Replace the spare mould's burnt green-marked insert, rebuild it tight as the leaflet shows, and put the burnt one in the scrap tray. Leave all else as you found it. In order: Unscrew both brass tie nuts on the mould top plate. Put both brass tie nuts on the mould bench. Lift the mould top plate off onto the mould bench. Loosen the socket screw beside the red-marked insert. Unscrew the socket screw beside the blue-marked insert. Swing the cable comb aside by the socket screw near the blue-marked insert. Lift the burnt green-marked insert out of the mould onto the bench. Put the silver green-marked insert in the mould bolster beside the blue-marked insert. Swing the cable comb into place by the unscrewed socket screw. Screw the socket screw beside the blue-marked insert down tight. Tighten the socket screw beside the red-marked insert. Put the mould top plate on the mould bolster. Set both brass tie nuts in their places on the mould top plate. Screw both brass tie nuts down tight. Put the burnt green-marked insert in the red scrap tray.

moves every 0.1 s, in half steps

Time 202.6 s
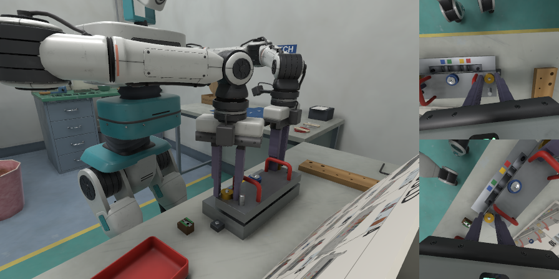C519 R511572357500600500598500480033e441500330 L549571393500600500556500583033e547492467

R500500500500390500500 L500500500500392500500
R502500500500392498500 L500500500500392500500e499490498
R500500500500392498500 L500500500500390500500
R498500500500390500500 L498500500500390500500
R500502500500390500500 L500502500500392500500e499494498
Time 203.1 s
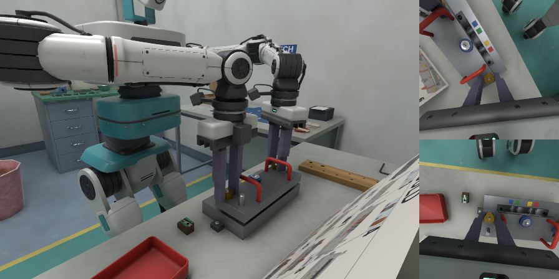C519 R511571356500600500567500574033e441500330 L548571393500600500457500590033e547491467

R502500500500390500500 L502500500500392500500
R500500500500392500500 L500498500500390500500e497488495
R500500500500392500500 L500500500500390500500
R500500500500390500500 L500500500500392500500e497490495
R500500500500390498500 L500500500500392500500
